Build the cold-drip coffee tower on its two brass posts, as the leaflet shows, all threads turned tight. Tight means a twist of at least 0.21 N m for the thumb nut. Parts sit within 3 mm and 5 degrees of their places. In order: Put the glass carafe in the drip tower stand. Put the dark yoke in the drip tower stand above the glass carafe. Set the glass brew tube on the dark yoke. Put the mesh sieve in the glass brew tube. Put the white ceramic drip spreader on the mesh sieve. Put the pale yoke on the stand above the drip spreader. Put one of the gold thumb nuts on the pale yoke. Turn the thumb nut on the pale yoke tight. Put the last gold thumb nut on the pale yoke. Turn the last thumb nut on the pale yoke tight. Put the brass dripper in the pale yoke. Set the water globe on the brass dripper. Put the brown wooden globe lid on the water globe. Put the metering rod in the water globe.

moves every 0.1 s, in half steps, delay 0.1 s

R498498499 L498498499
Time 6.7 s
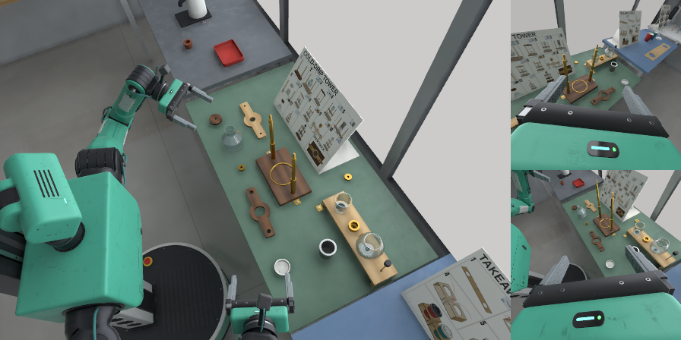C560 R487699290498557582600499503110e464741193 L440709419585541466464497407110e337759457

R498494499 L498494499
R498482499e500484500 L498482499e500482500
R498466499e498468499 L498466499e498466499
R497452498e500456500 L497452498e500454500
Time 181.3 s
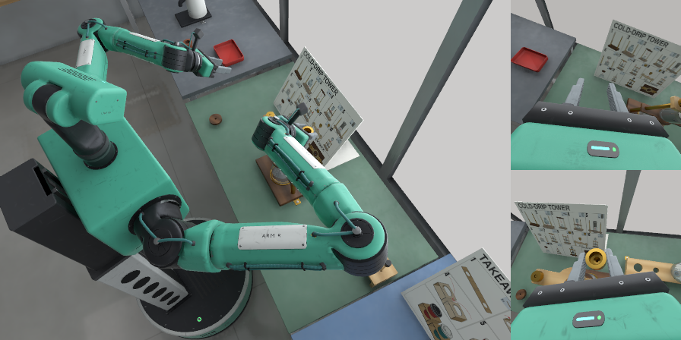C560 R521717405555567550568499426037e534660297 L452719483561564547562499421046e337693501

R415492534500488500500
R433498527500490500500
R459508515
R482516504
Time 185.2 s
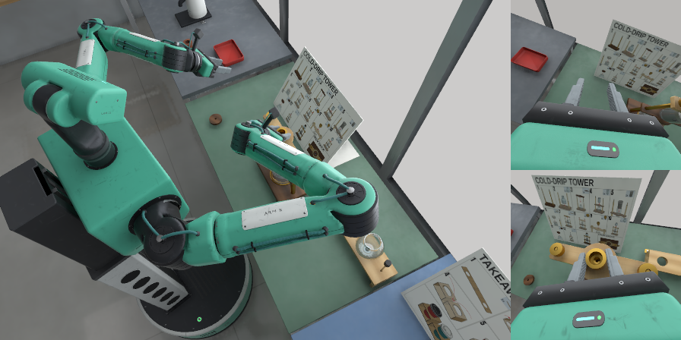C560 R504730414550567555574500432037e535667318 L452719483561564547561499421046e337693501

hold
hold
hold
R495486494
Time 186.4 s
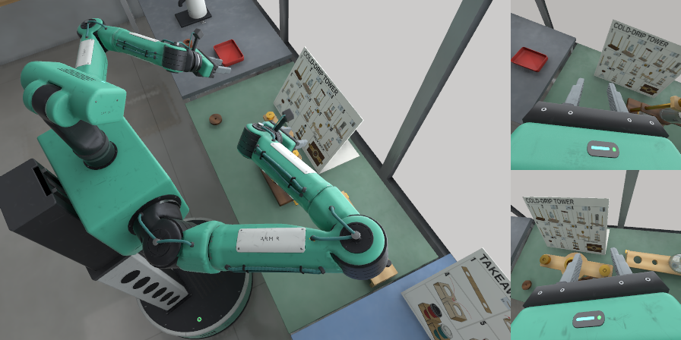C560 R516713396555567550567500426056e534659295 L452719483561564547561499421046e337693501

R580474425498514499500
R580484422500514497500
R577498420501514498500e467530403
R572514419500514500524
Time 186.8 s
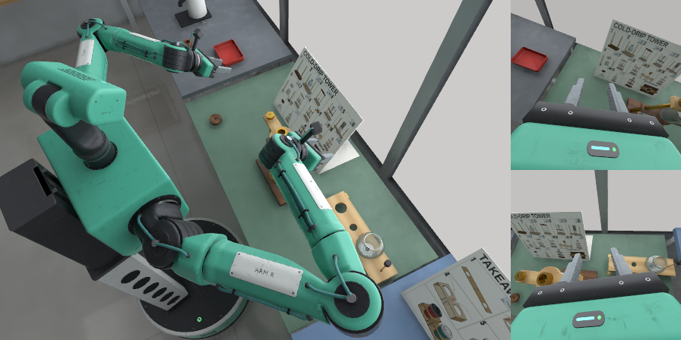C560 R533709380560567544559500419056e529663270 L452719483561564547561499421046e337693501

R567530420500514500500
R558548421500514500500
R547560426501514498500
R542572427500512497500
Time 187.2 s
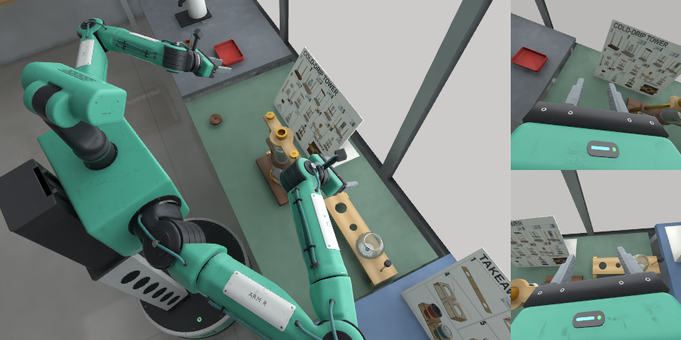C560 R547717363564567538551500414080e521672252 L452719482561564547561499421046e337693501

R536576432498510499500
R534580433500510500500
R532580437500512500500
R530582435500512500500
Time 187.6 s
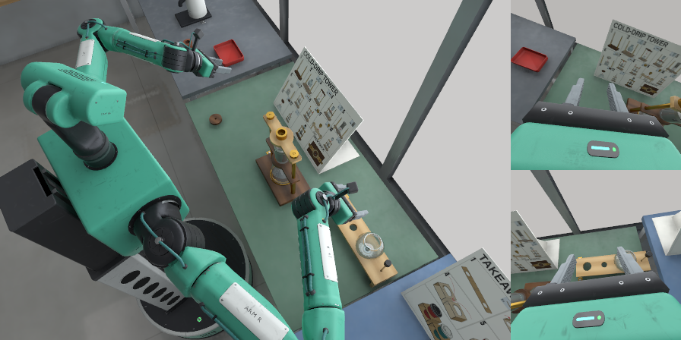C560 R555734348567566533544500410080e514681241 L452719482561564547561499421046e337693501

R530580435500510500500
R530578435500510500500
R528574441500508500500
R524562451500508500500
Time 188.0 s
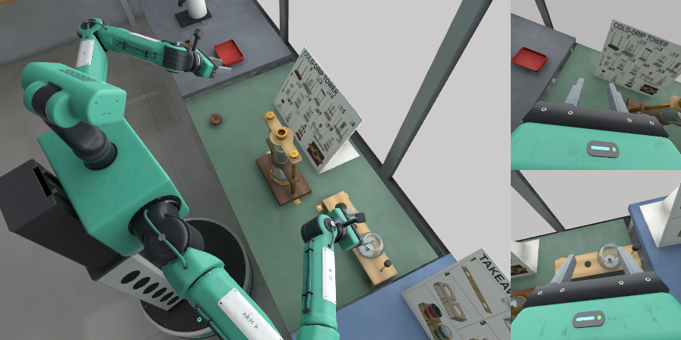C560 R562752335570567527537499407080e508685234 L452719482561564547561499421046e338693501

R516544465
R507524480
R502508491500502500500
hold
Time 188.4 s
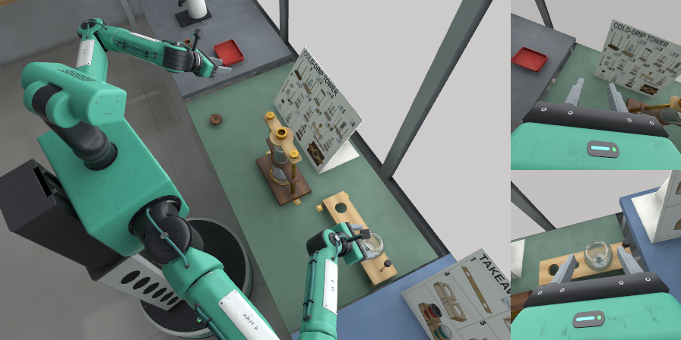C560 R566760328570567525534499406080e506687232 L452719482561564547561499421046e338693501

hold
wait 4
R496498502
hold
hold
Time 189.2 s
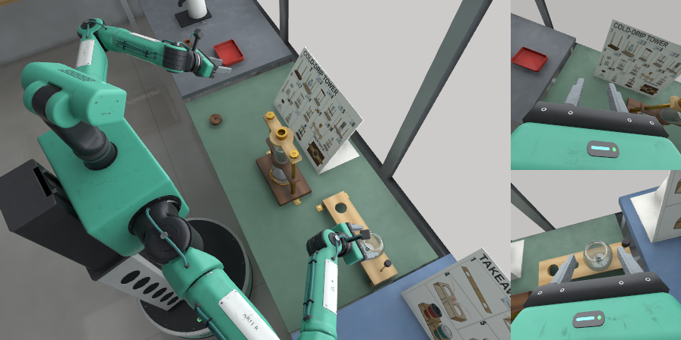C560 R566760328570567525533499406080e506687232 L452719482561564547561499421046e338693501

hold
R511508506
R522520511
R529528514500500497500
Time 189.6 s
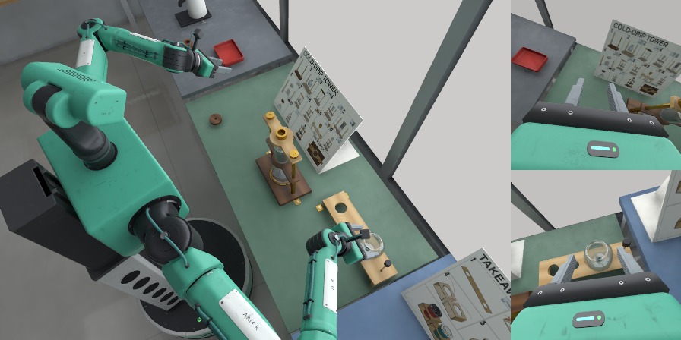C560 R566761329570567525533499406080e507687233 L452719482561564547561499421046e338693501

R526530512
R520530507
R512526504
R508524503500498500500
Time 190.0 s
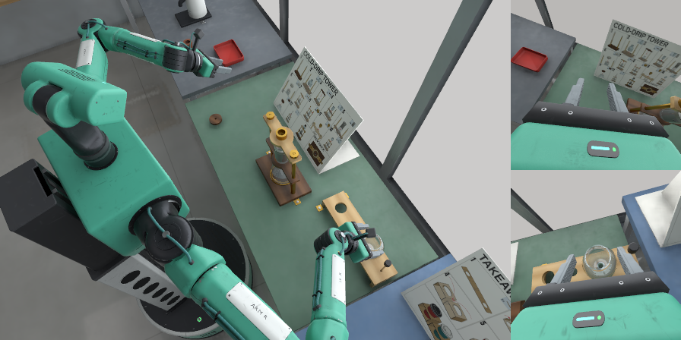C560 R572768331571566524533499406080e512687239 L452719482561564547561499421046e338693501

R505520504
R502512501500500500500
hold
hold
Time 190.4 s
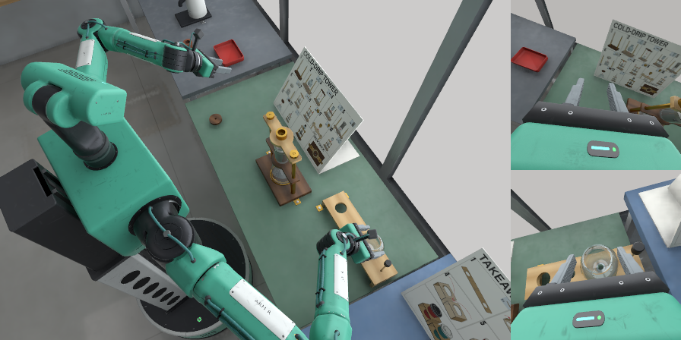C560 R574772332571566525534499406080e515688242 L452719482561564547561499421046e338693501

R497496500500500500465
hold
hold
hold
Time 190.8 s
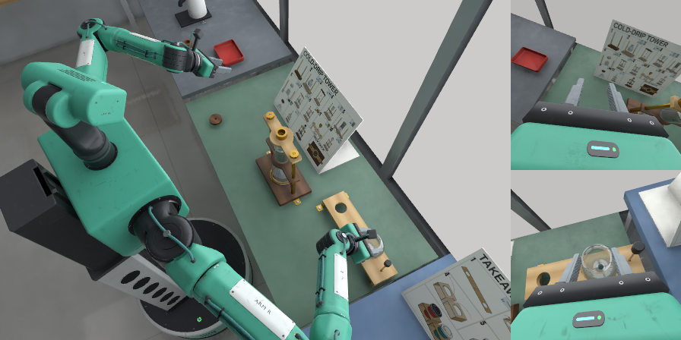C560 R574772332571566525534499406056e515688242 L452719482561564547561499421046e338693501

R498496499
R498486499
R498474499
R497462500
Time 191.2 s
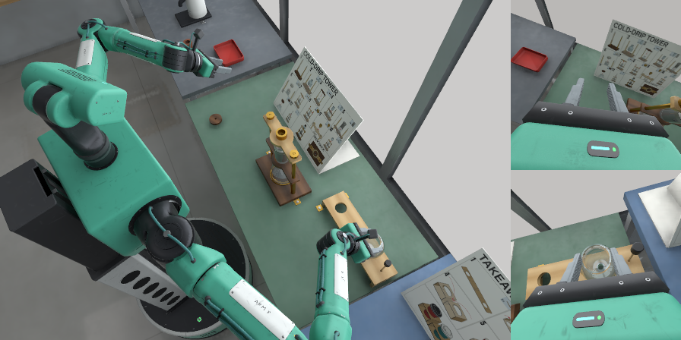C560 R574771332571566525534499406055e514688241 L452719482561564547562499421046e338693501

R498454499
R498456499
R498464499
R500476500
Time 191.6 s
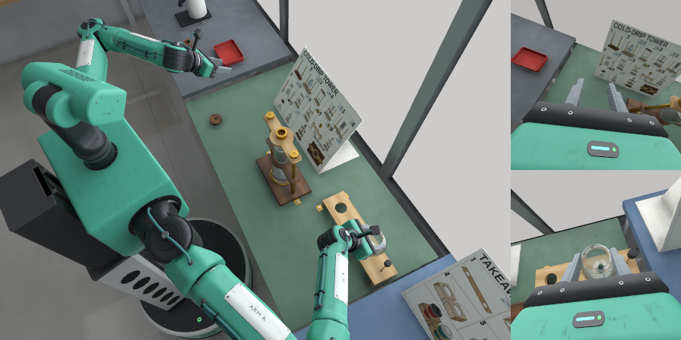C560 R573763332571566525534499406055e512687238 L452719482561564547561499421046e338693501

hold
hold
hold
R488482509500498500500
R478462516500496500500
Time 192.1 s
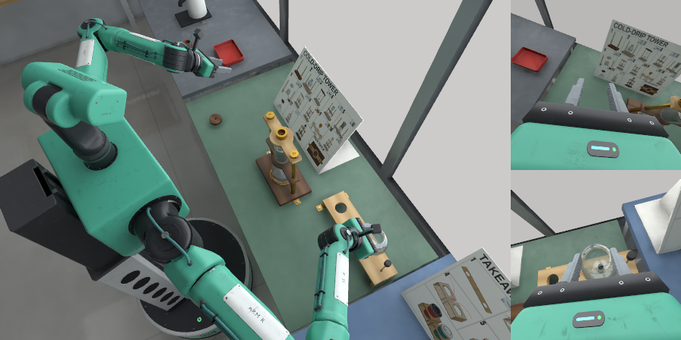C560 R574761332571566525534499406055e511686237 L452719482561564547562499421046e338693501

R468442526501496498500
R459428535501494498500
R455418541500492500500
R453414543500492500500
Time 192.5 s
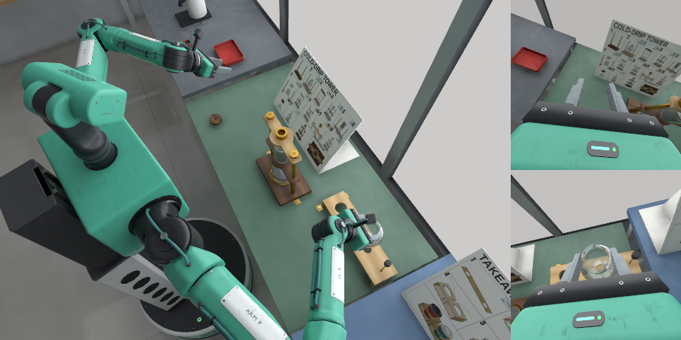C560 R568750337570566527537499407055e510685236 L452719482561564547562499421046e338693501

R452412544500492500500
R451412543501492498500
R451410543501492498500
R451410543500492500500
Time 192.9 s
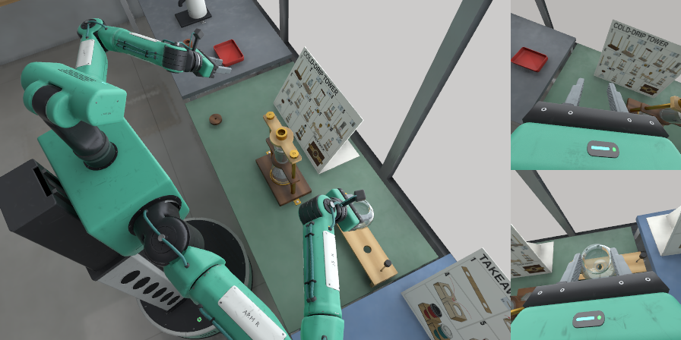C560 R558732347568566532543500410055e512683238 L452719482561564547562499421046e338693501

R451410546500492500500
R451412546501492498500e529464539
R448416546501490498500
R446420547500490500500
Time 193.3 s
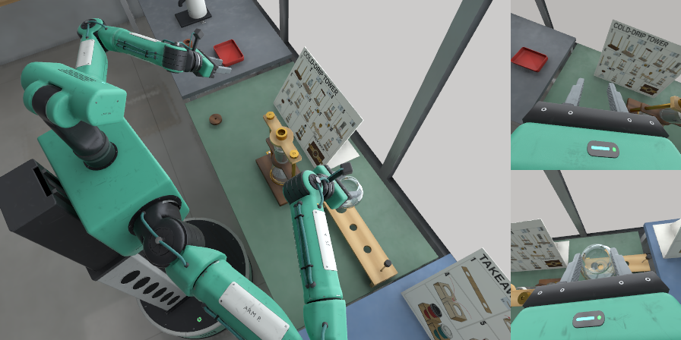C560 R548714356566566536548500412055e517678245 L452719482561564547562499421046e338693501

R438426554500490500500
R434436558500490500500
R430450565500488500500e533446577
R424462569500486500500e530446587
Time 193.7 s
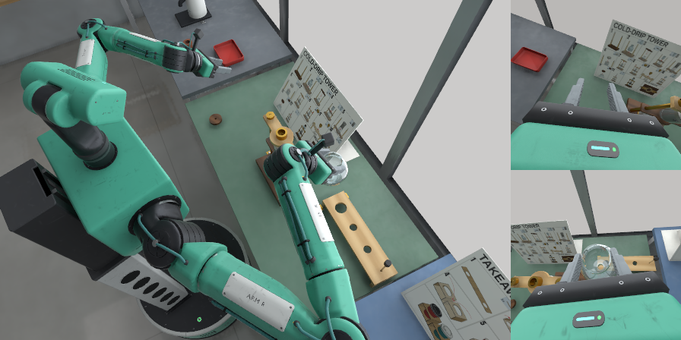C560 R535699368563566541554500416055e523669256 L452719482561564547562499421046e338693501

R420474571501486498500e528448593
R419486572501486498500
R418498574502486501500
R418506574502486501500
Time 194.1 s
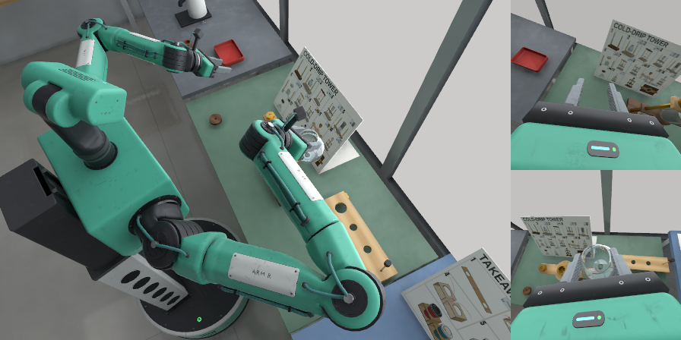C560 R519693383559566547562500422055e529658276 L452719483561564547562499421046e338693501

R420508571502486501500e509468609
R424508566500486500500
R435510554500488500500
R450514540502490501500
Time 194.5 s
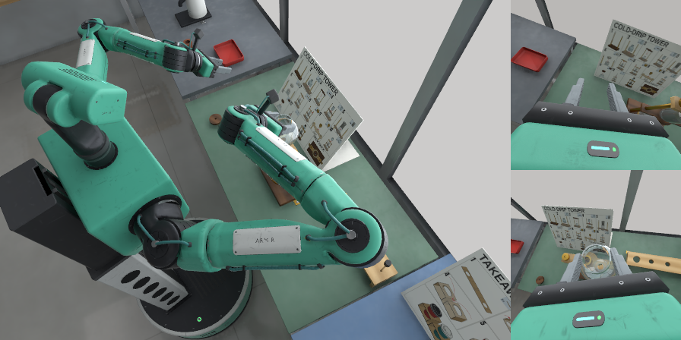C560 R503695399554566552570500428055e532651299 L452719483561564547562499421046e338693501

R472516521
R488518506
R497518498
R500516497
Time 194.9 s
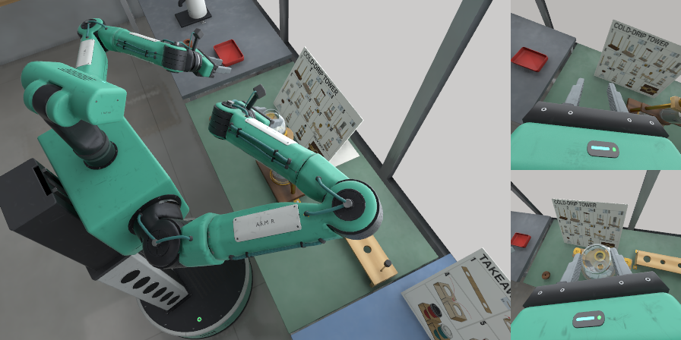C560 R496699405551566555573501431055e532651310 L452719483561564547562499421046e337693501

R500508497
hold
R498498496
hold
hold
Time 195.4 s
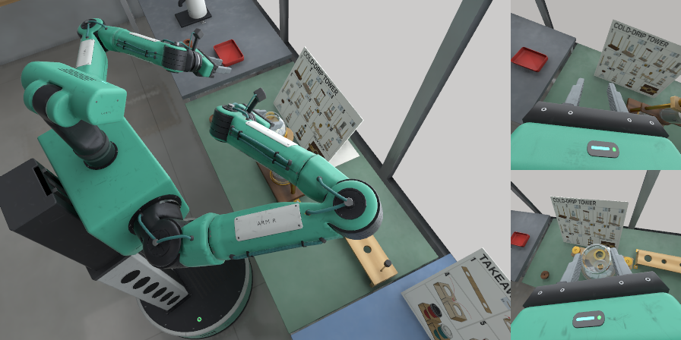C560 R496701405551566555573501431055e532652311 L452719483561564547561499421046e337693501

hold
R501498496
hold
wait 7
R512498511
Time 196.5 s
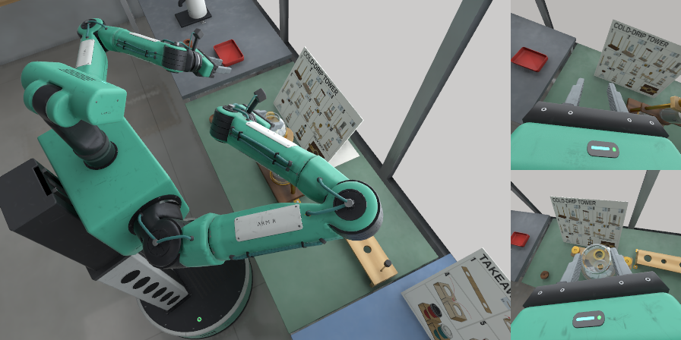C560 R496701405551566555573501431055e532652310 L452719483561564547561499421046e337693501

R524500525501500498500
R531502533
R527500530
R519502519
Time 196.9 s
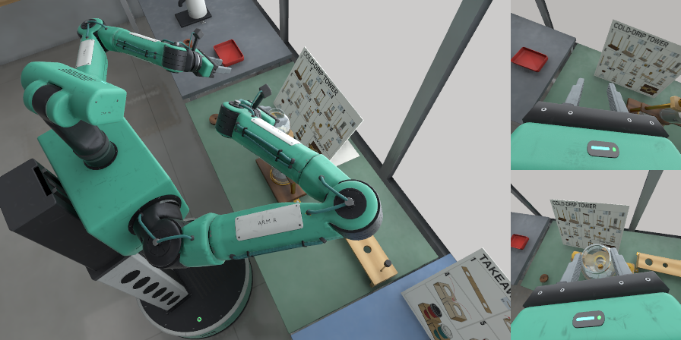C560 R500702410551566555573501431055e533654311 L452719483561564547562499421046e337693501

R510504510503500500500
R503508502
R500512497
R498514496
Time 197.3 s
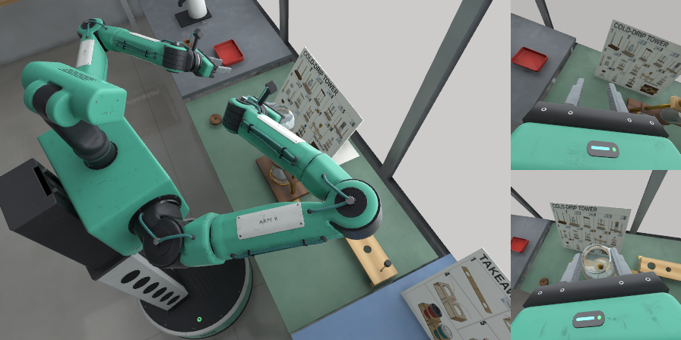C560 R504703413551565556573501431055e533656312 L452719483561564547561499421046e337693501

R498516499
R498514499
R500512497
R498506496
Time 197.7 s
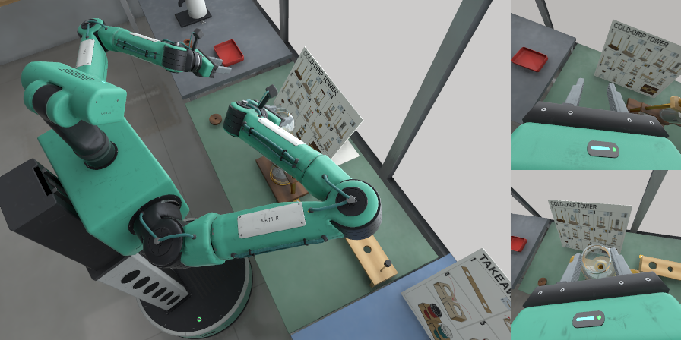C560 R504707413551565556573501431055e534658313 L452719483561564547561499421046e337693501

hold
hold
hold
hold
R500502497500498500519 L491520498500500500536
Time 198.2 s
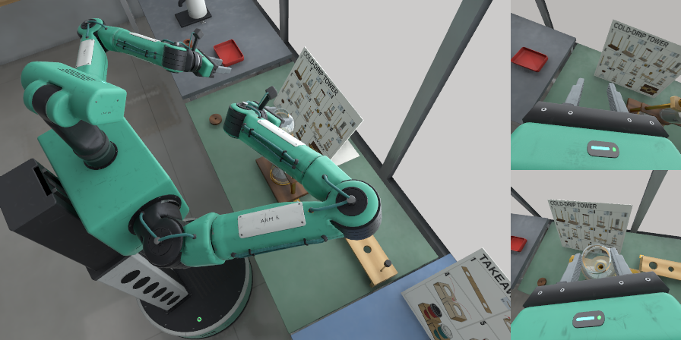C560 R503707413552565556573501431055e534658313 L452719483561564547561499421046e337693501

R498498496 L481544499500498500500
R491480488500500500500 L471566499500496500500
R487458478500502500500 L464582498500496500500
R498444456500504500500e491466458 L460594497499496502500
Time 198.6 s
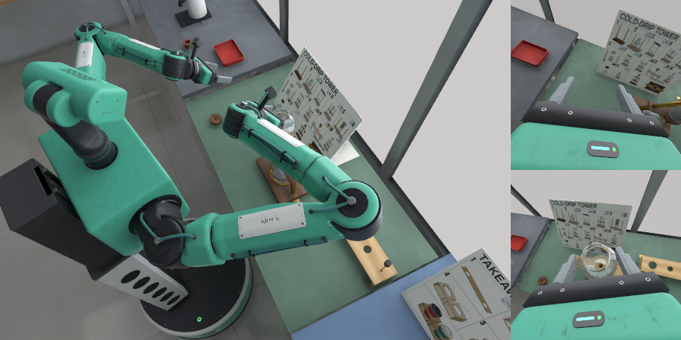C560 R502705412551565556573501432074e534658312 L447730483560564548563499422082e334696499

R516442437500508500500 L457596498499496502500
R541452424500512500500 L460596497499496502500
R559464417500514500500 L462594497499496502500
R570470412500516500500 L461596499500496500500
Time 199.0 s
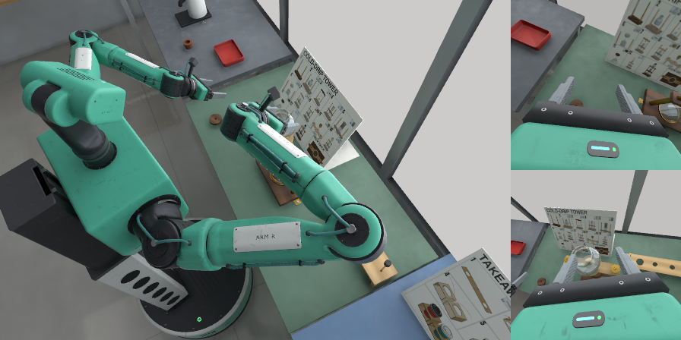C560 R507695399555565553569501427074e532652299 L439751483558565549565499424082e325701496

R570474412498516499500 L460596497500496500500
R567478413498516499500 L458598499499494502500
R566480414500518500500e472528400 L460594500
R568486411500518500500e467532401 L461592499499496502500e498522493
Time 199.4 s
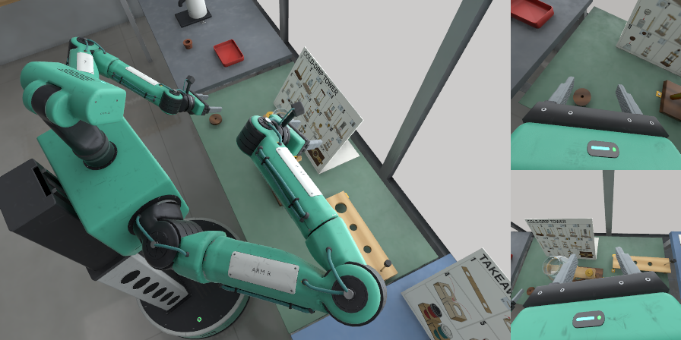C560 R522690380560565546560501420074e529658275 L430772483556566551568499427082e321705493

R568490411498516499500e465538407 L464582498e502520494
R568496411498516499500 L474560498500498500500
R568500411500518500500 L481540499
R567508413500518500500 L491518498500498500500
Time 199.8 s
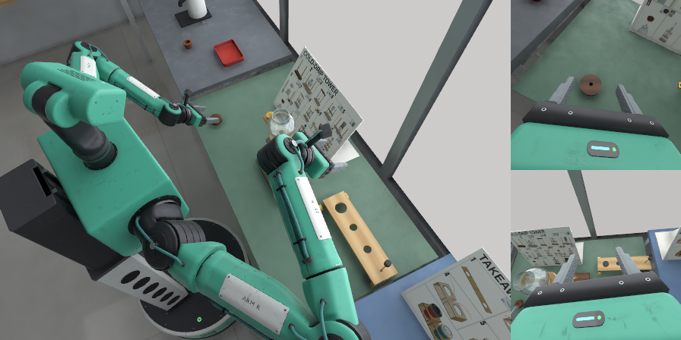C560 R537688362565566538550501413074e521666254 L424787483555566551569499428082e320710492

R566518414498516499470
R562536419498514499500 L500498500
R557550423501514498500
R550564432501512498500
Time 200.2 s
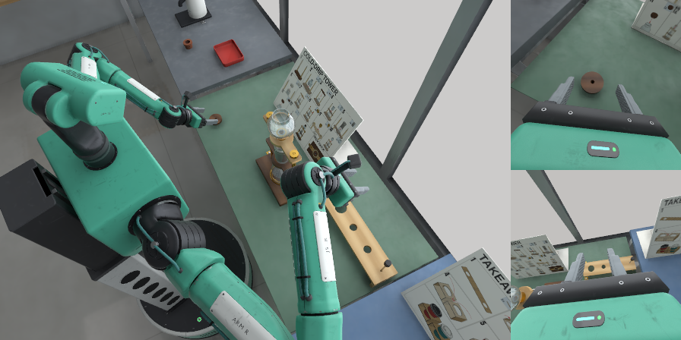C560 R551694344569566530540500408044e512677239 L423789483554566552570499428082e320711491

R544576440500512500500
R537588450500510500500
R529592457500508500500
R527594460500508500500
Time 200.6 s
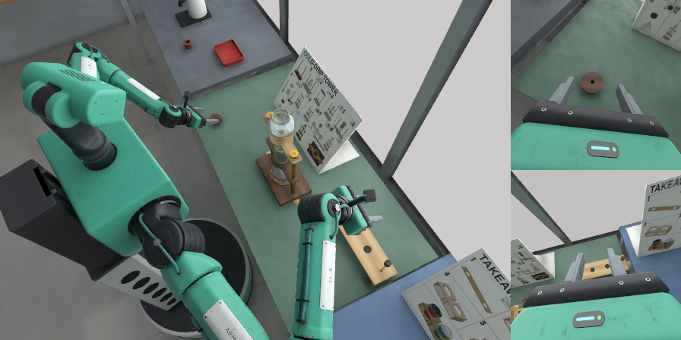C560 R560712332571566525532500405044e502684229 L423789483554566552570499428082e320711492

R527592460500508500500
R528596459500506500500e481510489
R527594460500506500500e486510492
R527596460500508500500e494506498
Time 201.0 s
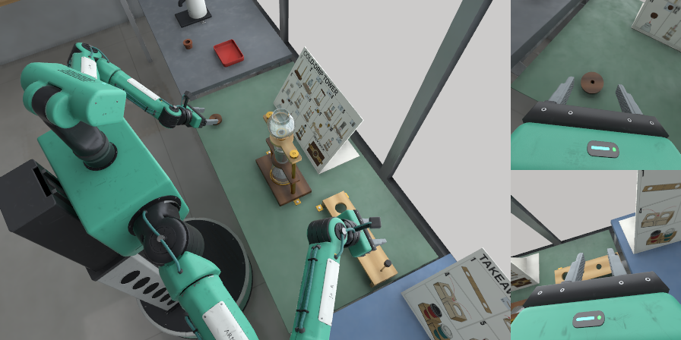C560 R566732323573566521527500404044e497687225 L423789483554566552570499428082e320711492

R529592461500508500500e500502503
R526590465500506500500
R523584465500506500500
R516562472
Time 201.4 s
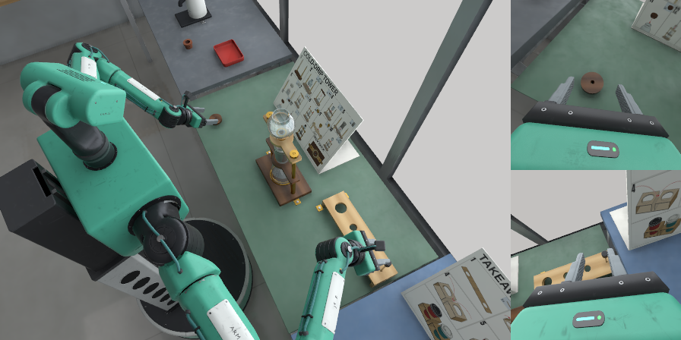C560 R573752315574566517522500403044e497688225 L423789483554566552570499428082e320711492

R509538482
R503516492500502500500
R500504497
hold
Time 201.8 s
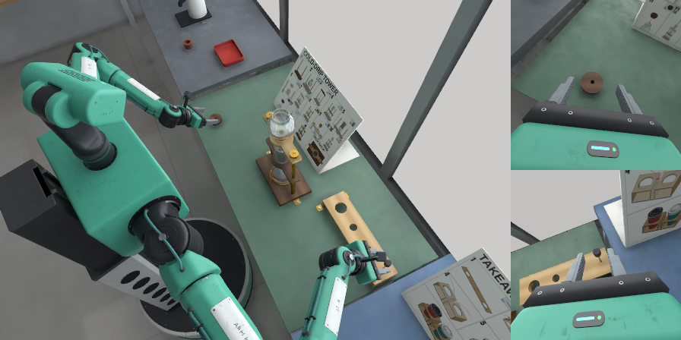C560 R575760312574566515520500402044e499687226 L423789483554566552570499428082e320711492

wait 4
R497498500
R496498502
hold
hold
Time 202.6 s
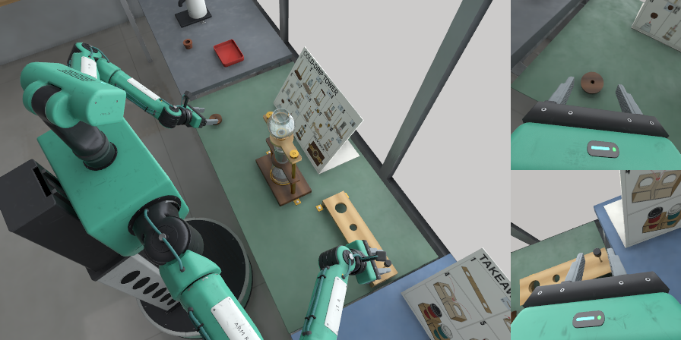C560 R575760312574566515520500402044e499687226 L423789483554566552570499428082e320711492

hold
L506516512502500501500
L515534523
R500498500 L518542526500500503500
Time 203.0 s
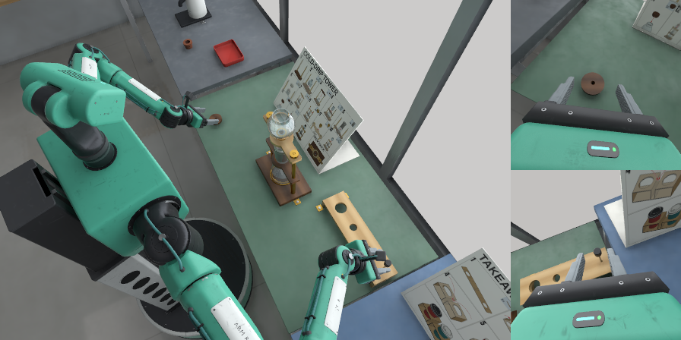C560 R574760312574566515520500402044e499687227 L425791485554566552570500428082e321711492

L515540521
L510536513
L506530509
L502516504
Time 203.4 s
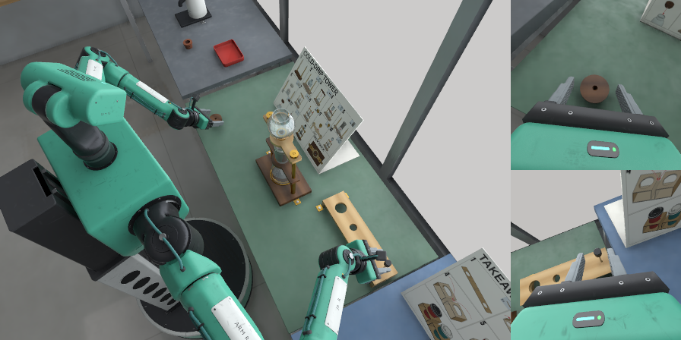C560 R575760312574566515520500402044e499687227 L428800489553567552570501428082e325716492

hold
hold
L498498499500500500466
hold
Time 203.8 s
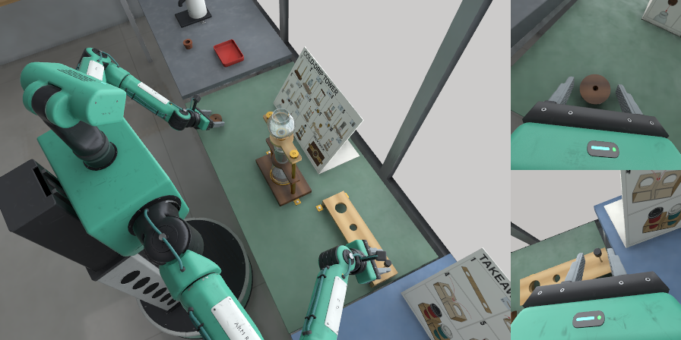C560 R575760312574566515520500402044e499687227 L428801490553567552570501428079e326717492

hold
hold
hold
L498486499
L497474500
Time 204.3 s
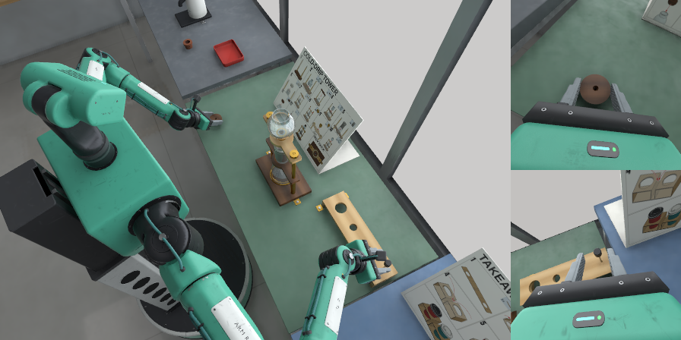C560 R575760312574566515520500402044e499687227 L428801490553567552570501428056e326717492

L497464500
L497458500
L500460500
L500466500
